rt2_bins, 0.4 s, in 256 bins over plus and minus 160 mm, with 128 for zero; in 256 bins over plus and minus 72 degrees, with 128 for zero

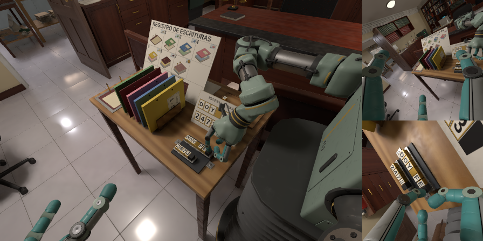R 366 42 899, 38 30 -88, -88 -19 -44, 10, tips 0 0 146, 17 10 109, -17 10 109. L 432 389 1176, 54 -84 -7, -84 -54 -3, 142, tips 0 82 147, 71 -41 147, -71 -41 147. Camera 211 345 1411, 46 -51 -73, -80 -60 -8

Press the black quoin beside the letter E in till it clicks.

0 128 128 136 128 128 128 237 128 128 128 128 128 128 128 128 128 128 128 128 128 128 128 0 128 128 128 128 128 128 128 128 128
